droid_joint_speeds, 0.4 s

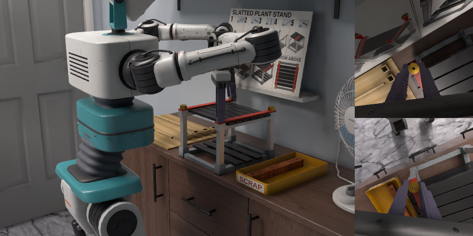R joints 106 36 -98 117 -78 86 107, 376 -118 208, 0 0 -100, 46 89 0, 24. L joints 100 19 -96 68 -88 85 -149, 601 116 212, 16 0 -99, -30 -95 -5, 25. Torso joints 388. Base. Camera -528 -1361 642, 49 83 -27, 86 -51 -2

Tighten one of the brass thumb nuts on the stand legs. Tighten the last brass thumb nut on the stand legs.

[0.00, -0.02, 0.00, -0.03, 0.01, 0.02, 0.00, 0.73, 0.01, 0.00, 0.00, 0.01, 0.00, 0.00, 0.01, 0.69, 0.000, 0.000, 0.000, 0.000]
